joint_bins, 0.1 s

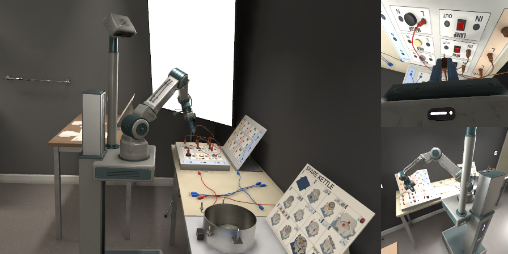R joints -39 46 35 86 -51 71 82, 414 455 170, 32 -24 -92, -11 95 -29, 11. Torso joints 559. Base. Camera 170 -1601 683, 11 97 -23, 99 -9 7

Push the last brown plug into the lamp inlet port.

116 131 120 127 122 125 159 0 128 128 128 128
